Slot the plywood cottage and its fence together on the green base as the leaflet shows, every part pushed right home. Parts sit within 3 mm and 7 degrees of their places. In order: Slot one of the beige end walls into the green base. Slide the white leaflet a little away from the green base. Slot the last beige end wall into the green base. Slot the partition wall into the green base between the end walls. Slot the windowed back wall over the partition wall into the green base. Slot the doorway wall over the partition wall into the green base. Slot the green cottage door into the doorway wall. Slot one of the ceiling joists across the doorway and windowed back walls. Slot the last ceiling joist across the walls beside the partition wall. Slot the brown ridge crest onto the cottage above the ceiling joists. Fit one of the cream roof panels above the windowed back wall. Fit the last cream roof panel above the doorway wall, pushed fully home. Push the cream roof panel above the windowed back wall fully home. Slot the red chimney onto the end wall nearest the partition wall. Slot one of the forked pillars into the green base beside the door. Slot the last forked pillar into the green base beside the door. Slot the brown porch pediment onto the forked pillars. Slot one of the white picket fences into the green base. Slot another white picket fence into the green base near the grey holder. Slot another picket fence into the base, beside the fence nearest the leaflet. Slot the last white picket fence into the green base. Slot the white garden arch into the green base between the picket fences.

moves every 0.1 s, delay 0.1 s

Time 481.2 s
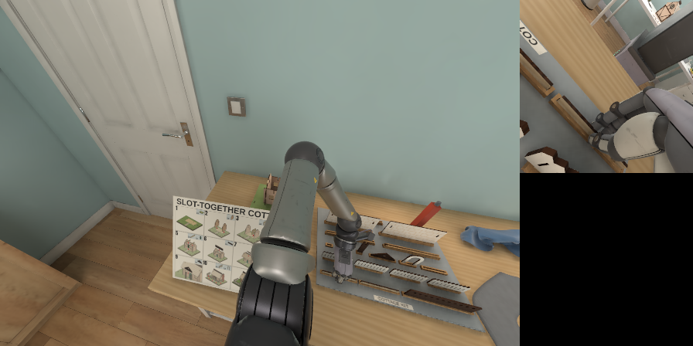C540 R567658309500600500474500403000t513534604i520545606m504545605r492534552e525556334 E425540

R498484500e494490499
R497476501t502517493r500500498
R494471505
R487470512
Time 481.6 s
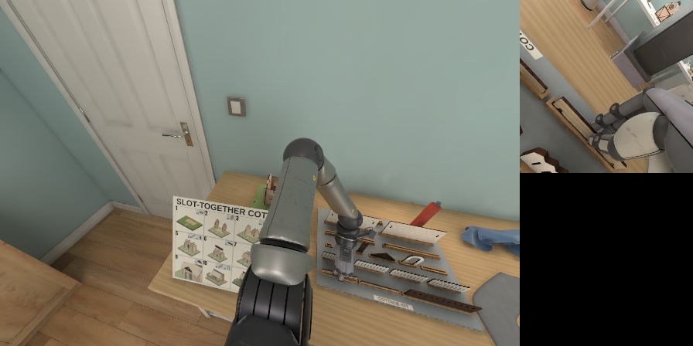C540 R567654309500600500474500403000t513533604i520544606m504545605r492534550e523553333 E425540

R480471521r500501498
R472473530
R467476538
R463479545
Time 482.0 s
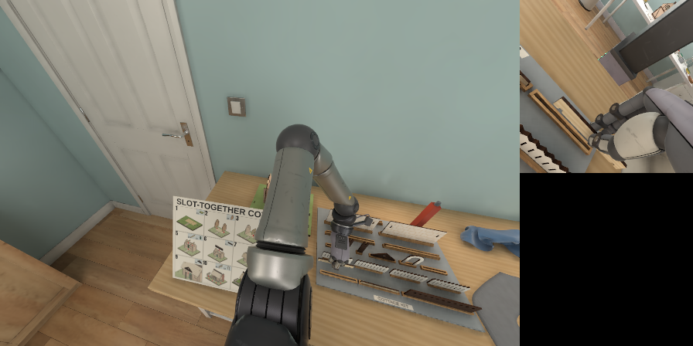C540 R562644315500600500474500403000t512533604i520544606m504545605r492535548e518543331 E425540

R461481550501498500500r499501499
R460482552501493500500e478489497
R461483553502487500500e477492498
R463483553503482500500
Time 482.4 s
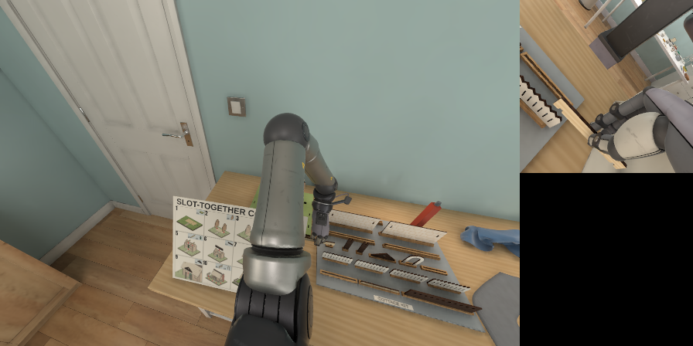C540 R549637332500600500477500403000t512533604i520544606m504545605r491536547e511537329 E425540

R465484553503479500500
R468485550503477500500
R472485548503476500500
R475486544504476500500
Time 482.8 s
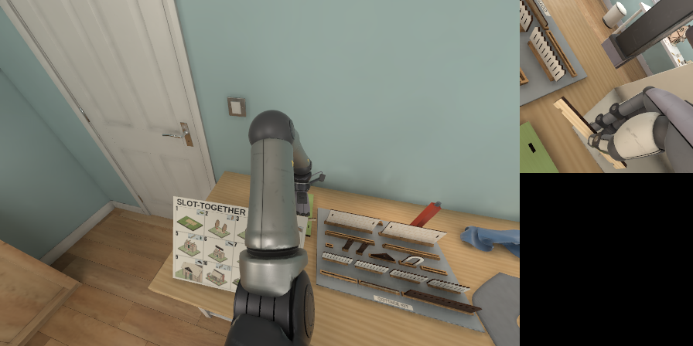C540 R537632350500600503500503400000t512533604i520544606m504545605r491536547e505536328 E425540

R478487542504476501500
R480487539503477501500
R482488538503477501500
R484488536503477501500
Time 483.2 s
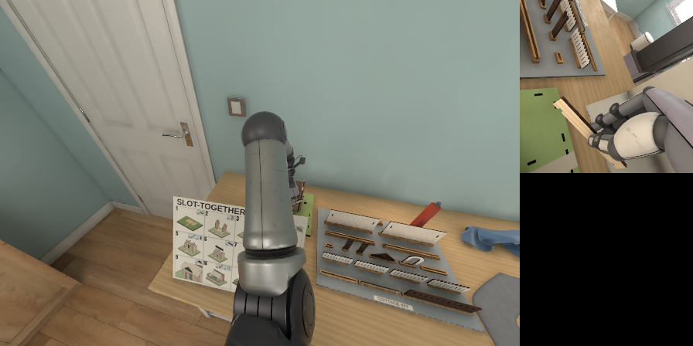C540 R529628365498600507529507404000t512533604i520544606m504545605r491536547e501537329 E425540

R486489534503476501500
R488490533503476502500
R489491531503476502500
R491492530503477502500
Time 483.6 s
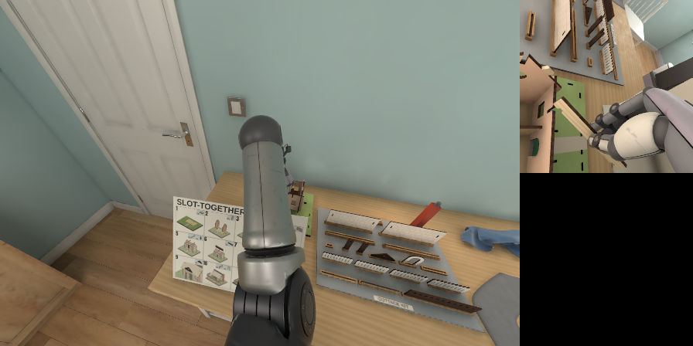C540 R524624378494599508554510417000t512533604i520544606m504545605r491536547e500540330 E425540

R492493529503477502500
R494495527503477502500
R495497525502476502500
R496501523502476502500
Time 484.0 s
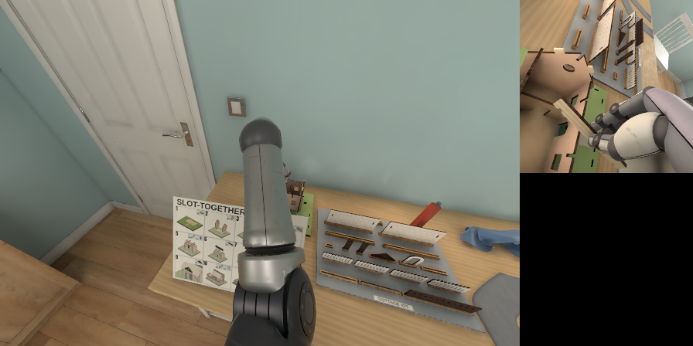C540 R521622388489599509575514435000t512533604i520544606m504545605r491536547e500542331 E425540

R497505521502477503500i497489495
R498511518502478503500
R499515513501481502500
R500517507501485502500
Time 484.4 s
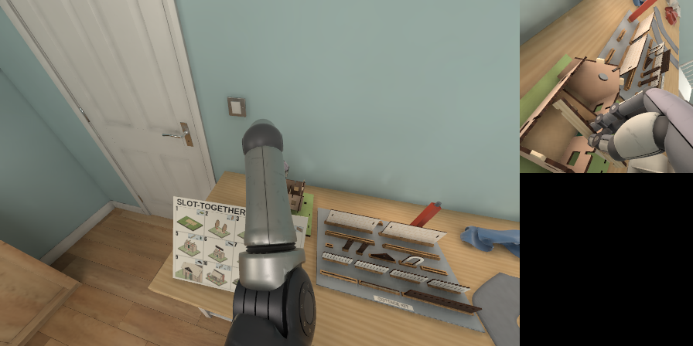C540 R520623396484598507589518458000t512533604i520544606m504545605r491536547e501545333 E425540

R500515503501490501500
R500509500
hold
hold
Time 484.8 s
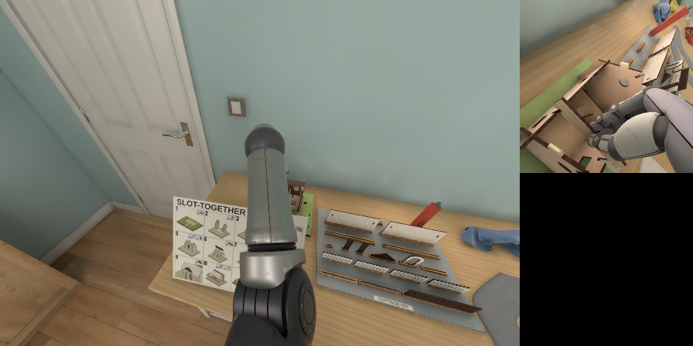C540 R520629398482598505594519472000t512533604i520544606m504545605r491536547e502547334 E425540

hold
hold
hold
R500499499
R501499499
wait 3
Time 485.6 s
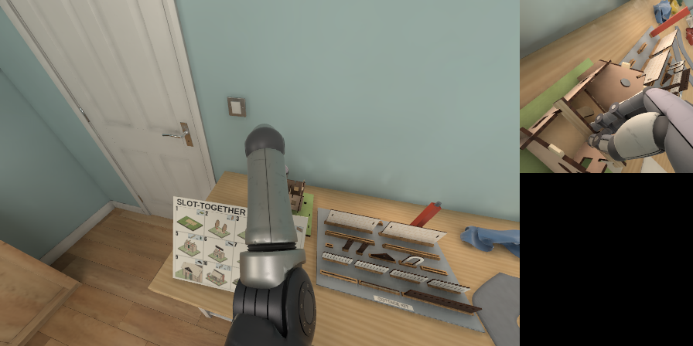C540 R520629398482598506594519472000t512533604i520544606m504545605r491536547e502547334 E425540

hold
R499499498499500498500
R498499498498500497500
R498500499498500496500
R498500499498501495500
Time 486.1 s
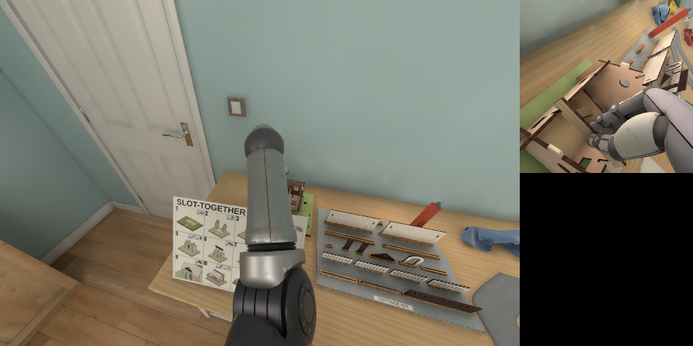C540 R520629398483598505594517472000t512533604i520544606m504545605r491536547e502548334 E425540

R499501499498501495500
R498500499498501495500
R498500498498501495500
R498500498498501495500
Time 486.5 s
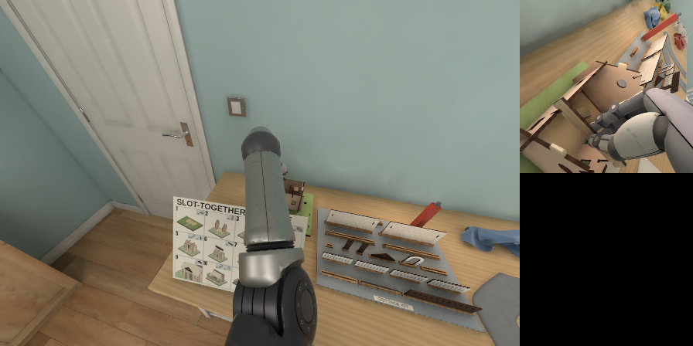C540 R520630398489599502595511471000t512533604i520544606m504545605r491536547e500550335 E425540

R498501498498501495500
R499501499498500496500
R499502499499500497500
R499503499
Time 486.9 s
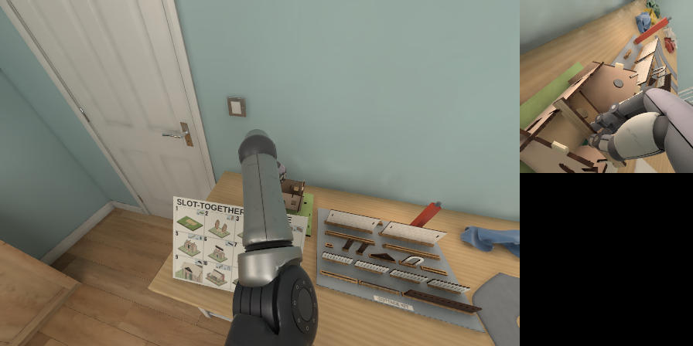C540 R519630398495600500595505469000t512533604i520544606m504545605r491536547e498553335 E425540

R499504499
R499503499
R500503499
R500503498
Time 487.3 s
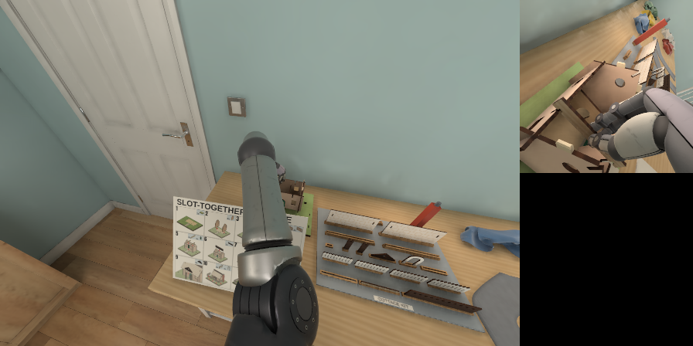C540 R519631398496600500595504469000t512533604i520544606m504545605r491536547e498554336 E425540

R500503498
R500503498
R500503499
R500503499
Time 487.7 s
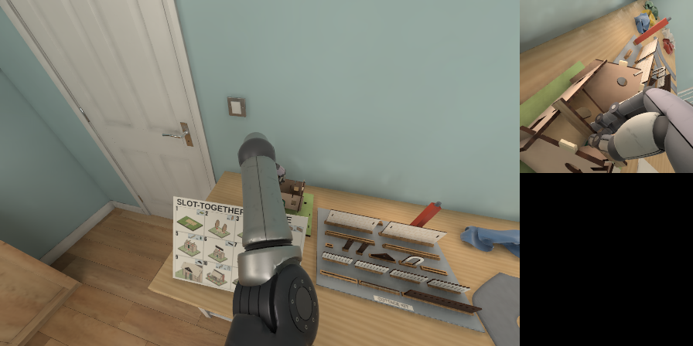C540 R519633398496600500595503469000t512533604i520544606m504545605r491536547e498555336 E425540

R500504499
R500504499
R500504499
R500500500t504517493i497489495
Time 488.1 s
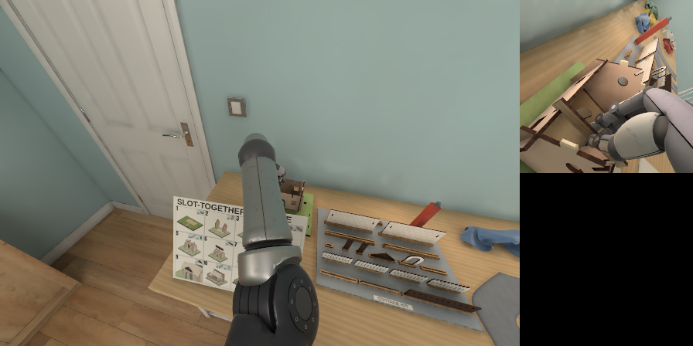C540 R519633399496600500595504470000t512533604i520543606m504545605r491536547e498556337 E425540

R500500499
hold
hold
Ri495489494
hold
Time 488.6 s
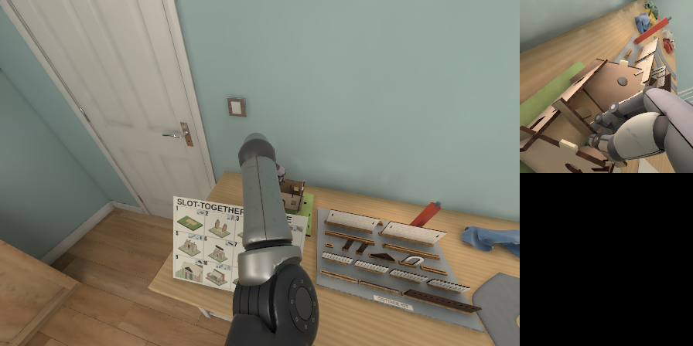C540 R519633398496600500595504469000t513532605i521543605m504544605r491536547e498556337 E425540

Rt503516494i497490495m500494497
R499500498t502507498i501494498m500497499
R498500498t501500500i504500500m500501500
Rt500498500i501502500m500502500
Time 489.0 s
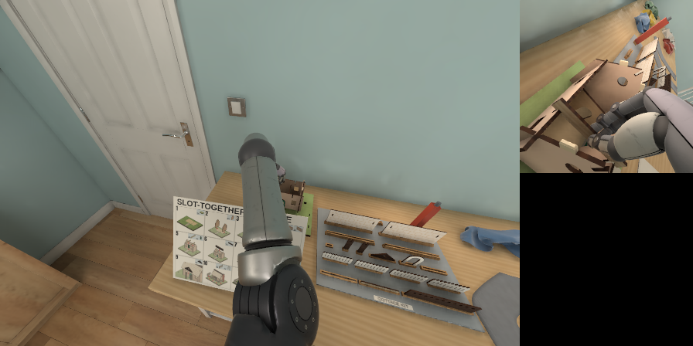C540 R519633398496600500595504469000t513532605i519544605m505545605r491536547e498556336 E425540

R498500499t500497500i501503500m500503500
R498498499t500496500i501504500m500504500
R499495499t500494500i501509500m500507500r500499503
R500492499t500496500i500507500m500505500r500499504
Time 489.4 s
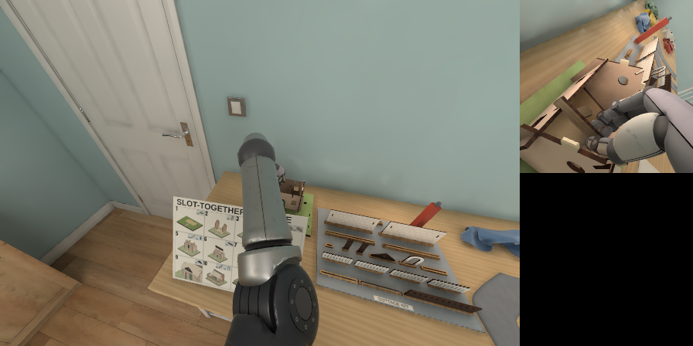C540 R519633398496600500595504469007t513528605i521547605m505549605r491536547e497555336 E425540

R501490499r500500506
R501492499i499501500m501501500r501499505
Rr501499504
Rr501499503
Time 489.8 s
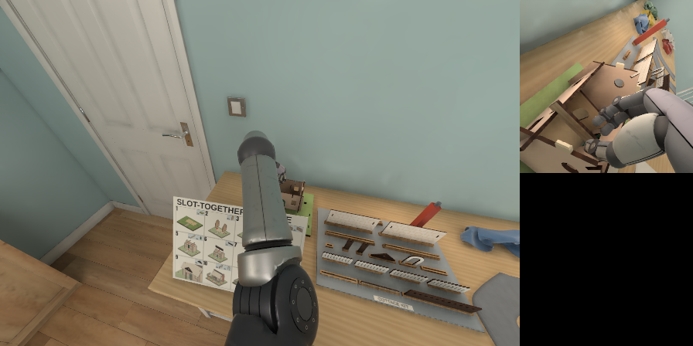C540 R519631398496600500595504469015t513525605i520553605m505553605r491535553e497554336 E425540

hold
Rt500506500i500495500m500495500
hold
Rt500506500i500495500m500495500
Rt500506500i500495500m500495500
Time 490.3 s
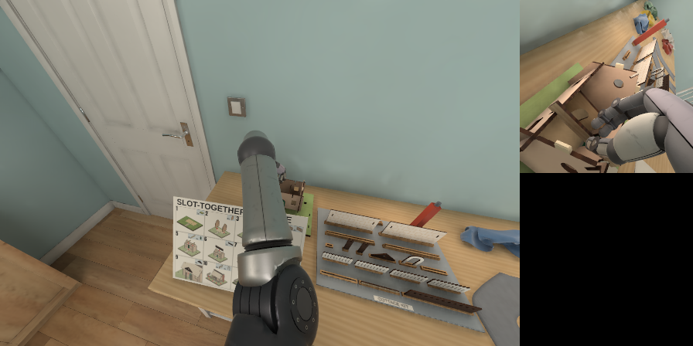C540 R519630398496600500595504469007t513530605i520549605m505549605r492534555e498554336 E425540

Rt500505500i500495500m500495500
Rt500505500i500495500m500495500
Rt500505498i499497499m500497499
Rt501515494i498492497m499493496r500500499
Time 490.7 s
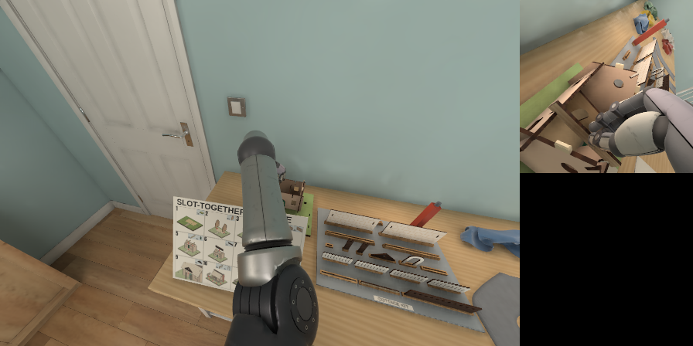C540 R519630398496600500595504469000t513535605i520544606m506544606r492534555e498554336 E425540

Rt503523489i497489495m499489494r500500497
Rt501513495i499493498m499493497
Rt500503500i500498500m500498500
Rm500499500r500500498
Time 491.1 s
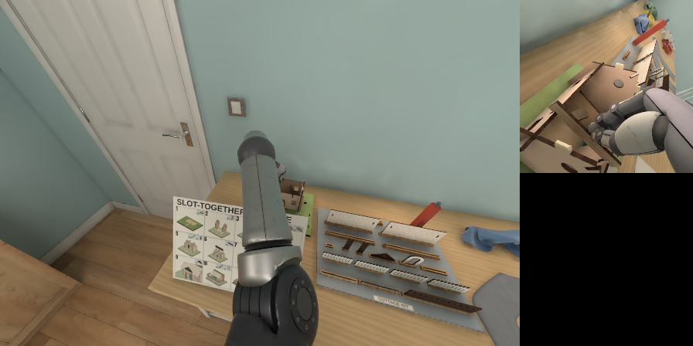C540 R519630398496600500595504469000t513539603i520543605m505542605r492534552e498554336 E425540

Rt500502499i499499499r500500498
R500498499t500502499m500499500r499501499
R499497499r499500501
R499498499t500504498i499497499m499498499
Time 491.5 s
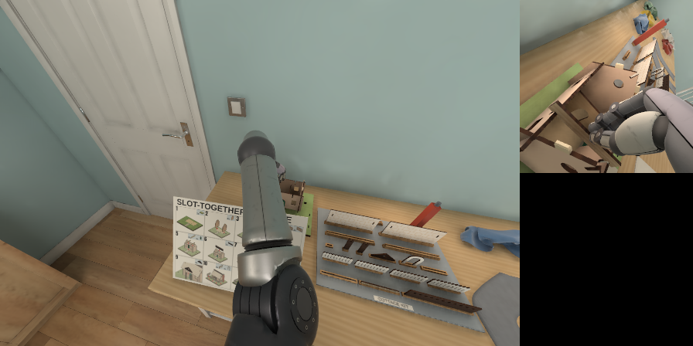C540 R519630398496600500595504469000t513537604i520543605m505543606r492534551e498554336 E425540

R499500499r500500501
R499502500
R499503499r500501499
R500503499
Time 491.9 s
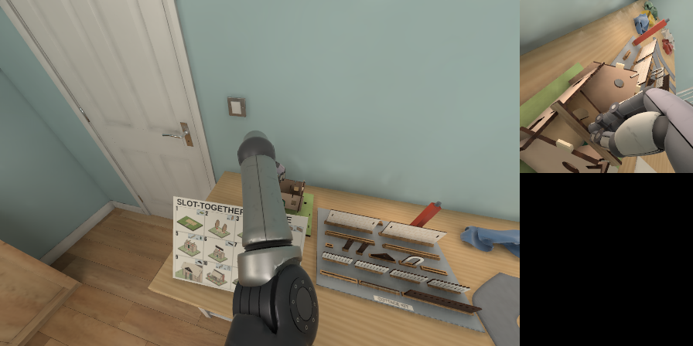C540 R519630398496600500595504469000t513537604i520543605m504542605r491534552e497554336 E425540

R500504499r500500499
R500505499
R499507499
R499509500t501505498m500499500
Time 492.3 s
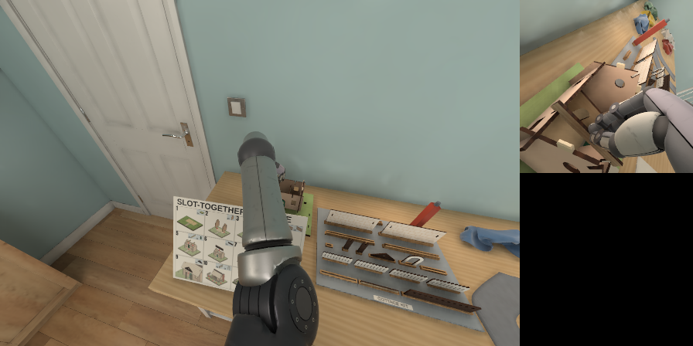C540 R519631399496600500595503470000t513536604i520542605m504541604r491535551e497555337 E425540

R499511500t502516493i498493497m500494497
R499513500t503527487i496488494m499489494r500500499
R500512500t503527487i496487494r500501498
R500513500t502521491i496490496m500494497
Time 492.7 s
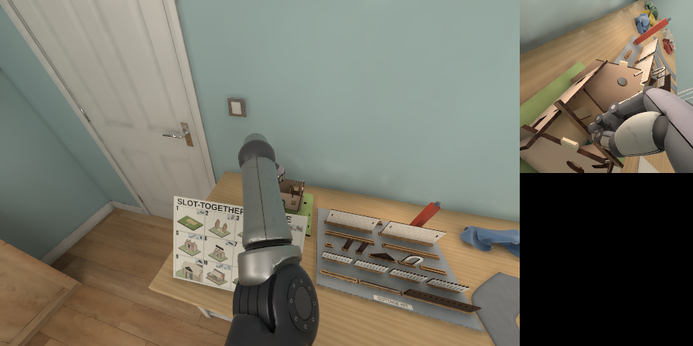C540 R519632399497600500595503470000t513538604i522541605m505538603r491535550e498557337 E425540

R500515501i495492497
R500516501t502521490i496491496
R500511500t503516492m501497498
R500508499t502510496i497492497m501500500
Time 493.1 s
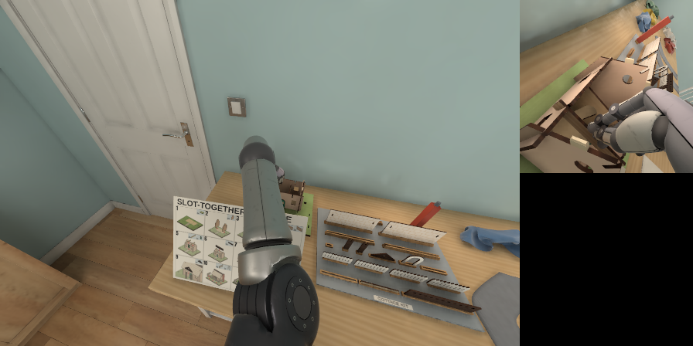C540 R519635399496600500595503469000t513544602i522543606m503535602r491536549e498558337 E425540

R498507500t501503499i497495498r500500501
R497508500t501503499i497495498m501501501
R497509499t501505497m501500500
R498510499t501506497i497494497
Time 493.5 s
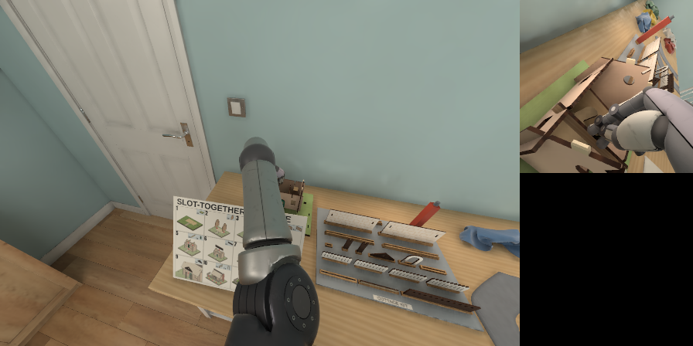C540 R519636400497600500595503469000t513547601i520540605m504535601r491536550e498560338 E425540

R498511499t501508496i497493497m500499500
R497511499t501509495
R497512499t501505497i499496498m500502501r500501498
R497513499t501496502i501500500m500506503
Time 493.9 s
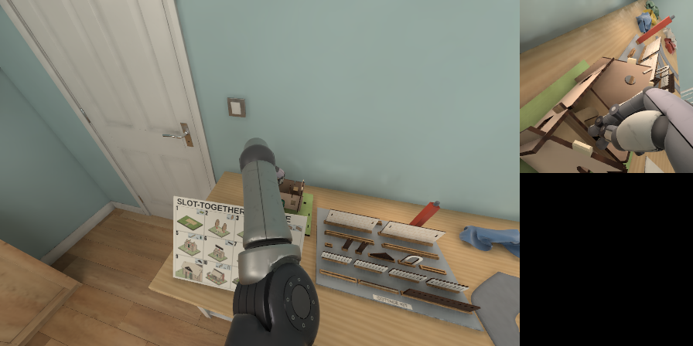C540 R519637400497600501595503469000t513547601i519539604m504534601r491536550e497560339 E425540

R498501501500500500500t501493503i501501501m500508503r500500498
Ri501502501r500499500
R498501502t500494502i501501501r500499502
Rr500499502
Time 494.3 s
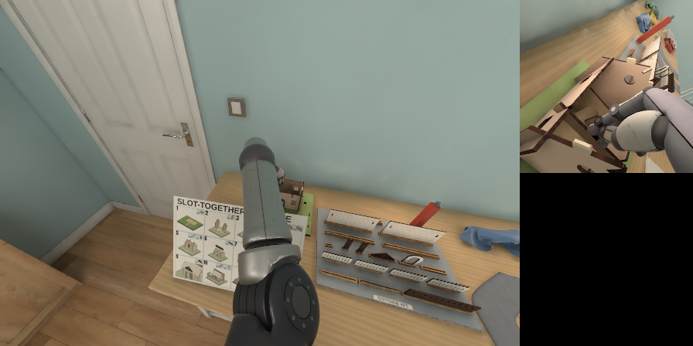C540 R519636400497600501595503469000t513546602i520540605m504535600r491536548e498560338 E425540

Ri501500500m499506503
Ri501500500r500500501
Rt499495501r500500501
Rt499495501m499506504
Ri501501500
hold
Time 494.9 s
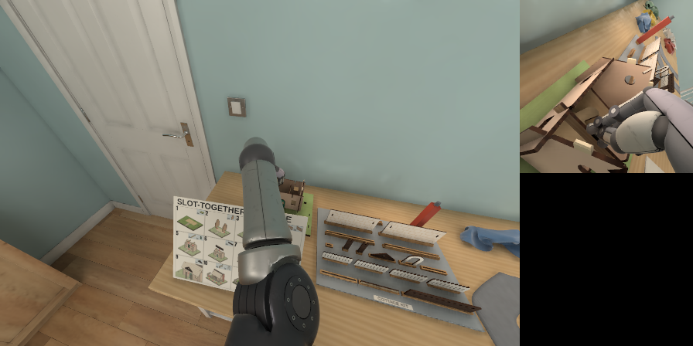C540 R519636400497600501595503469000t513544601i522540605m504536600r491535550e498560338 E425540

hold
R499495499t498496501
R498489497
R496488491499500501500i501502501
R494491484t498495502
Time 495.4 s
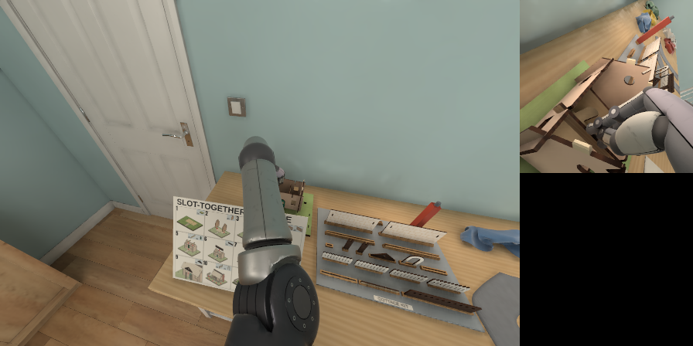C540 R519635399497600501595503469000t513544601i522540605m504535600r491535551e497558337 E425540

R494498482499500501500
R496504486
R498505492i501501500
hold
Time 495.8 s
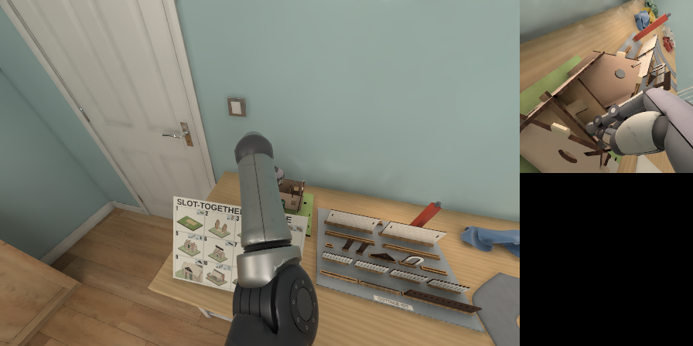C540 R517634395496600500595504469000t513544601i523541605m504535600r491535551e496552335 E425540

hold
hold
hold
R500498498t497495501
hold
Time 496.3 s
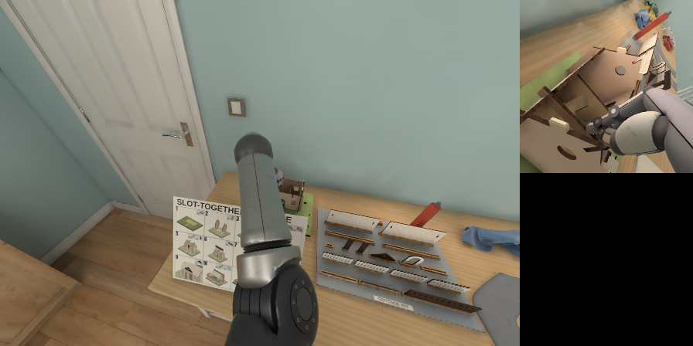C540 R517635394496600499595504469000t513544601i523540605m504535600r491535551e496552335 E425540

R500499498
R500501499
R500503499
R500503499
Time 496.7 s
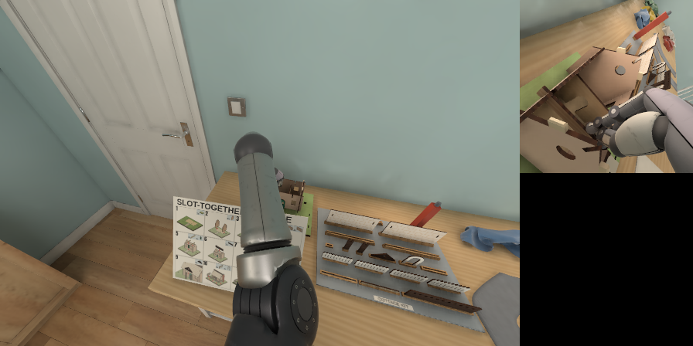C540 R517635394496600499595504469000t513544601i522540605m504535600r491535551e496552335 E425540

R500503499i502502501
R500503499
R500503499
R500505500
